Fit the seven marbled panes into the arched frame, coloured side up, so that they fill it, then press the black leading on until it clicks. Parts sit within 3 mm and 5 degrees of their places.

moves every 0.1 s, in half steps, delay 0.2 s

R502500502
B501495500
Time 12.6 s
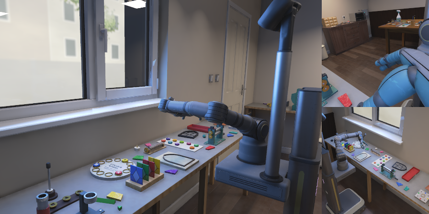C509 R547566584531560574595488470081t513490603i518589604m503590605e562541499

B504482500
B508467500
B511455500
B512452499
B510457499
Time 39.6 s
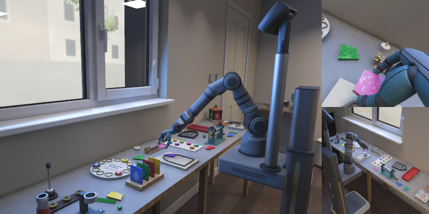C509 R509607570475593472425500567028t513512604i512567605m505537553e593509547

R559536438500492500500
R545536454e500518429
R526528471e496520443
R514518486e495514463
Re498506486
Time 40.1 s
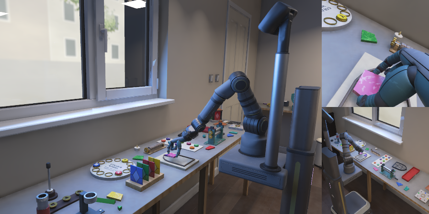C509 R521614558477593471422500563028t513512604i512567605m505537553e595510531

hold
hold
hold
R500508502500498500500
R502516502
R502522502
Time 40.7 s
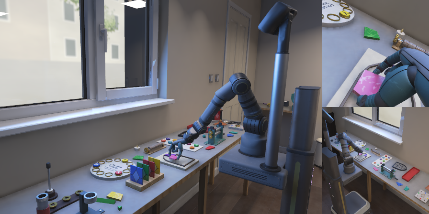C509 R522615557477593471422500563028t513512604i512567605m505537553e595511529

R502522502t500512499i501490499m500501499
R500516502t500504500i500496500m500501500
R500510502t500499500i500501500m500499500
Rt500499500i500501500m500499501
Rt500498500i500502500
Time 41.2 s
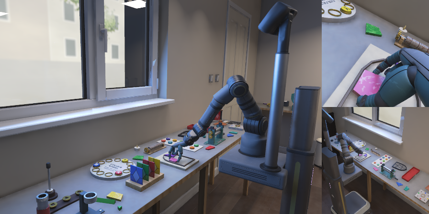C509 R522619557477593471422500562029t513511605i512568605m505537553e591514527

Rt500498500i500502500
Rt500495500i500504500m500500501
Rt500496500i500503500m500500505
hold
Rt500499500m500500505
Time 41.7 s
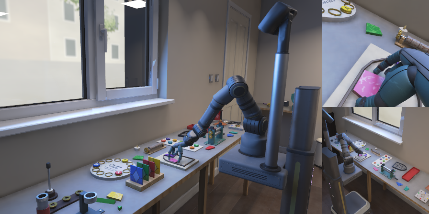C509 R522620557477593471422500562035t513507605i512572605m505536555e591515527

Rm500500504
R500486500t500496500i500504500m500500503
R500458500t500496500m500500502
R502432502
R502414502m500500501
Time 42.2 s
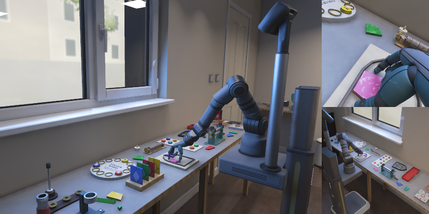C509 R521617557477593471422500562040t512503605i512576605m505536561e593513528

R502424502
R500450502
hold
hold
R500498502
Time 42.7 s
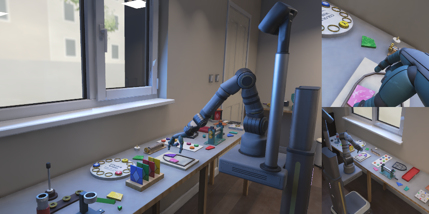C509 R522605557477593471422500562043t513502605i512576605m505536562e604505537

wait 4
R503500508498504500500
R503500519496512497500
R505500533493524493500
R507498550491534491500
R511494566489544490500
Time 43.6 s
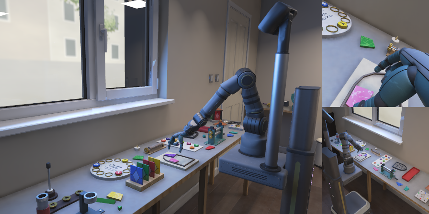C509 R522605558477593470424502565043t513502605i512576605m505536562e604504538

R515486581489552490500
R517474595489560492500e517490551
R521462608493568495500e523490550
R525450619496574499500e530490545
R532436626501576504500e533490537
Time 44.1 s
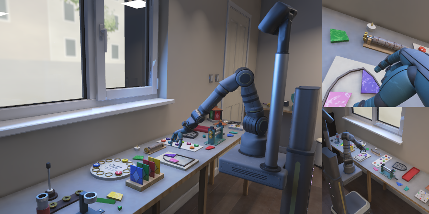C509 R524602573473592472451512586043t513502605i512576605m505536562e606503548

R538426629507576509500e536490529
R543420625512572512500e537492522
R546418618514568512500e534494513
R546422604516562512500e529494508
R544430587516552512500
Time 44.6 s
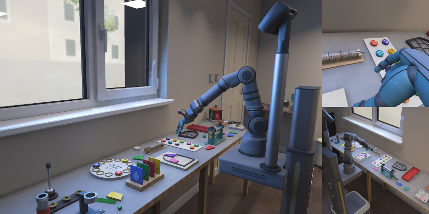C509 R530589599459591492500508600043t513502605i512577605m505536562e613501554

R537444566515540510500
R526460544511526508500
R515478524
R506490511502506502500
hold
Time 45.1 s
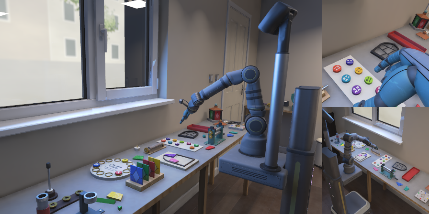C509 R537576615453587515531500595043t513502605i512577605m505536562e617500554

hold
hold
R491504509504496513500
R484506516510490526500
R479508521513484538500
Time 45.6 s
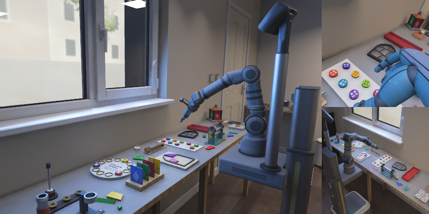C509 R538575616452586516532500595043t513502605i512577605m505536562e617500554

R476508523512482542500
R476510523510480544500
R476512523508478544500
R476512523508478544500
R477514521506476543500
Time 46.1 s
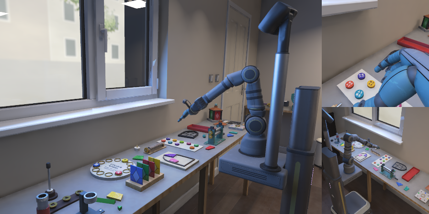C509 R532576620430569516522499598043t513502605i512577605m505536562e616500556

R475512523504472545500
R470514524503462551500
R470516526498452554500
R477518517495436548500e468542598
R493520505491426531500e484542597
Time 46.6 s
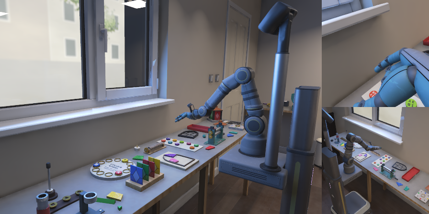C509 R527578625410543504503498600043t513502605i512577605m505536562e608504565

R518516488498422502500
R536512475508426473500
R550508465521436454500
R554504461530448446500
R552502465533460450500
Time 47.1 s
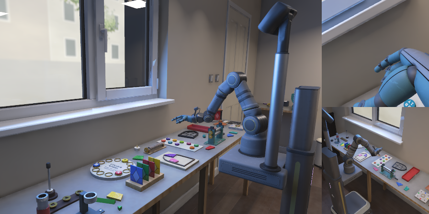C509 R528581623416535458455500589043t513502605i512577605m505536562e608508576

R541500470530470458500
R527500480520480473500
R514500490510490485500
hold
hold
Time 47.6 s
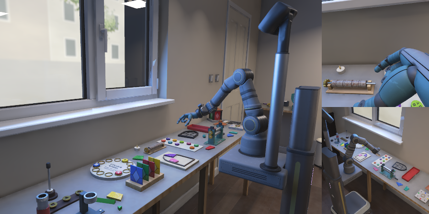C509 R538583616443565451435500576043t513502605i512577605m505536562e613504569

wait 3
R498500500
hold
hold
B500498500
B499492500
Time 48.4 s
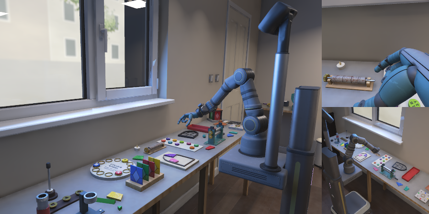C509 R538583616444567451434500575043t513502605i512577605m505536562e613504569

B498483500
R501500504500500500500 B497473500
B496465500
B494457500
B494450500
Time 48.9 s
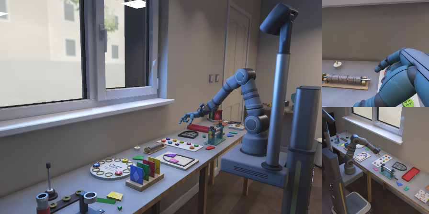C509 R543583622444567451434500575043t513502605i512577605m505536562e621504577

B493443500
B493438500
B492434500
B492432500
B491430499
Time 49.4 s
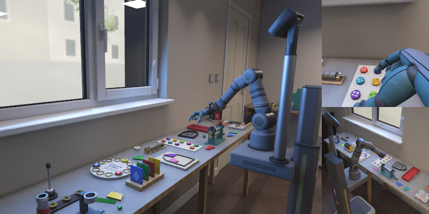C509 R564583643444567451434500575043t513502605i512577605m505536562e642504599

B491429499
B491430500
B492432500
B493435500
B493439500
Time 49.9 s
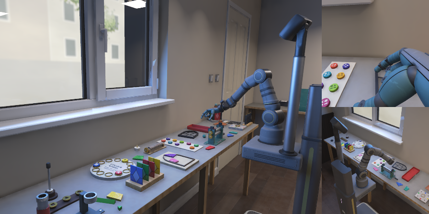C509 R590583670444567451434500575043t513502605i512577605m505536562e668504626

B493445500
B494452500
B495459500
B496467500
B497476500
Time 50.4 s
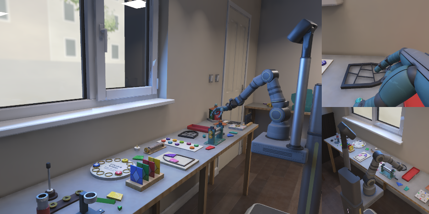C509 R610583692444567451434500575043t513502605i512577605m505536562e687504647

B498485500
hold
hold
hold
hold
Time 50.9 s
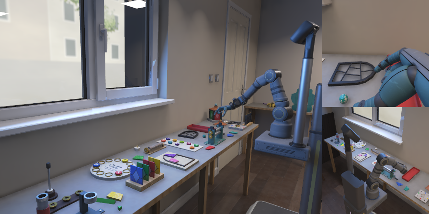C509 R617583699444567451434500575043t513502605i512577605m505536562e692504652

hold
R525504506497502504500
R551508509495502507500
R587522515493506509500
R609536518493506507500
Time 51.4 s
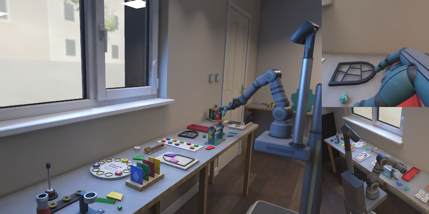C509 R618583699443566451435500576043t513502605i512577605m505536562e693504652

R617560519498508502500
R615580519503508496500
R597602516505506493500
R577614511508504489500
R551612507
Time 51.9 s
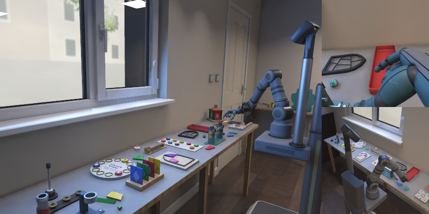C509 R640594703439564453439500579043t513502605i512577605m505536562e695506659

R532602505505502493500
R516584502
R508564501
R504538501
hold
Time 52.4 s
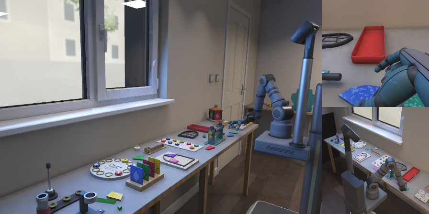C509 R649615704441568456440500580043t513502605i512577605m505536562e691515673

R500506500
hold
hold
hold
R486494496
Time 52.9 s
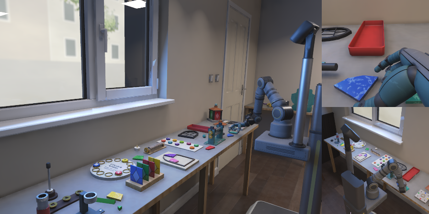C509 R649618704441568456440500580043t513502605i512577605m505536562e691517674

R473492492
R465504489
R466522487t500502500i500498500
R477534491t500504500i500496500
R486534496i500496500
R494524499t500504500i500496500
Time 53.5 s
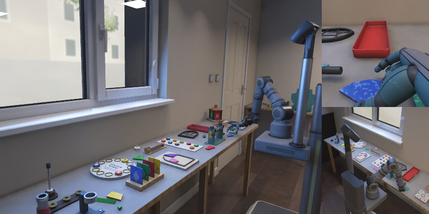C509 R644620702441568456440500580041t513502605i512576605m505536562e688518675

R498512500t500503500i500496500
Rt500503500i500495500
Rt500503500i501495500
Rt500503500i501495500
Rt500504500i500495500
